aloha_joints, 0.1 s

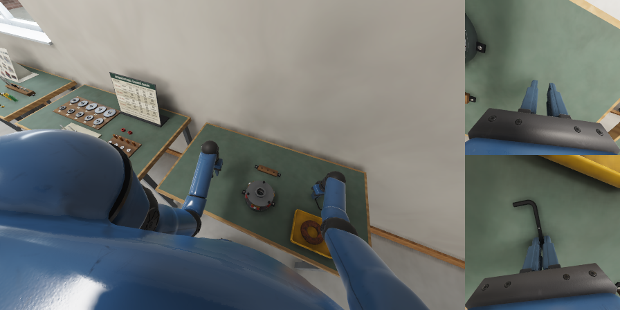R joints 8 32 42 0 -74 -37, 592 -286 872, 0 0 -100, -49 87 0, 9. L joints 12 4 102 0 -106 0, 448 293 977, 0 0 -100, -20 98 0, 22. Torso joints 844. Base. Camera 96 29 1759, 53 23 -82, 40 -92 0
[0.207, 0.066, 1.785, -0.001, -1.850, -0.002, 0.23, 0.138, 0.555, 0.735, 0.002, -1.294, -0.653, 0.10, 0.844, 0.000, 0.000, 0.000]

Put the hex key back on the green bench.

[0.207, 0.066, 1.784, -0.001, -1.850, -0.002, 0.23, 0.137, 0.554, 0.737, 0.002, -1.294, -0.652, 0.23, 0.844, 0.000, 0.000, 0.000]
